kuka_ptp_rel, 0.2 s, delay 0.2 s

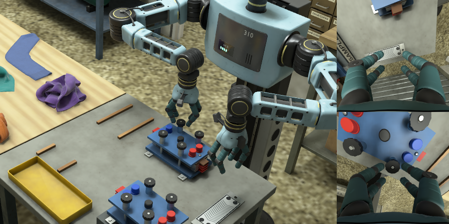R joints 82 27 -90 121 -98 91 -24, 331 -29 111, 0 0 -100, 47 -88 0, 34, tips 19 -25 131, 19 25 131, -19 25 131, -19 -24 131. L joints 84 61 -84 115 -92 92 -143, 432 231 144, 0 0 -100, -96 29 0, 37, tips 19 27 131, 19 -27 131, -19 -27 131, -19 27 131. Torso joints 741. Base. Camera 1442 819 1125, -63 -52 -58, -68 73 9

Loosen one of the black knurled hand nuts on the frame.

R: PTP_REL {A1 -1.29, A2 -1.81, A3 1.33, A4 -2.02, A5 -0.39, A6 1.17, A7 25.32}
R: GRIP(34.3)
L: GRIP(38.0)
